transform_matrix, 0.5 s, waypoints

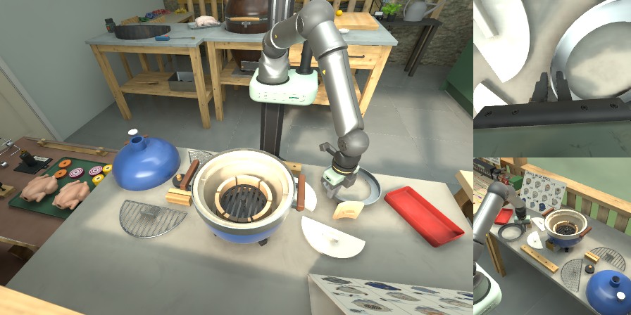R 583 287 31, 1 0 -100, -70 71 0, 13. Base. Camera 1109 106 644, -70 -21 -68, -25 97 -4
matrix: -0.711 -0.703 0.006 0.583 -0.703 0.711 0.000 0.287 -0.004 -0.004 -1.000 0.031; gripper: 0.013
base: 0.000 0.000 0.000

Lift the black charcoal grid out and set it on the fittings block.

matrix: -0.737 -0.676 0.000 0.589 -0.676 0.737 -0.001 0.273 0.001 0.000 -1.000 0.119; gripper: 0.036
